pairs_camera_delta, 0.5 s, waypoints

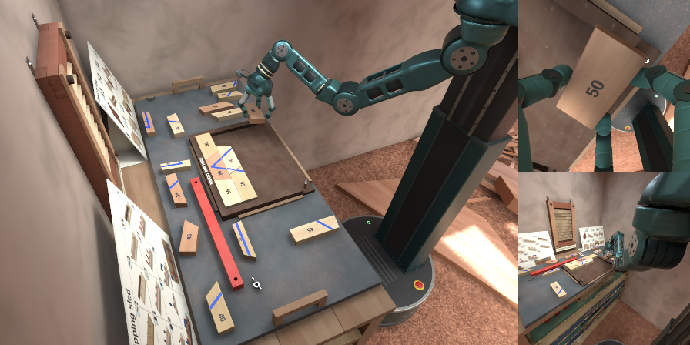R -6 -223 1239, -8 67 74, 91 -25 32, 61, tips 0 -43 153, 32 18 152, -32 18 152. Base. Camera 872, 1 -69 -72

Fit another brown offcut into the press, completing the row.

position x=+0 y=+0 z=+0 rotation rx=+0.1 ry=-0.1 rz=-0.1 grip=-15 thumb thumb_x=+0 thumb_y=+14 thumb_z=-3 index index_x=-3 index_y=-9 index_z=-2 middle middle_x=+3 middle_y=-9 middle_z=-1 | base forward=+25 left=+0 turn_left=-0.1
